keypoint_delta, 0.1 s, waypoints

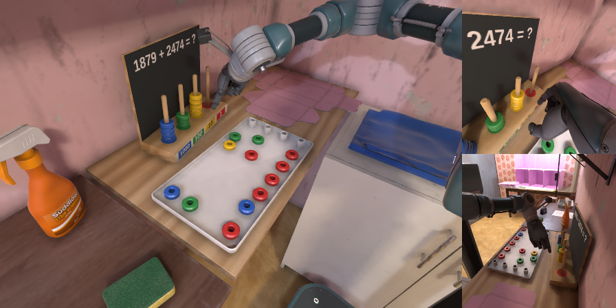R -19 346 632, -37 93 4, 12 0 99, 27, tips 15 18 124, 15 76 126, 6 43 74, -10 40 66, -21 40 59. Camera 457, 4 65 76, 100 -6 0

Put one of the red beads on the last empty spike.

R549528445501500507503500498t500500500i500500500m500500500r500500500l500500500
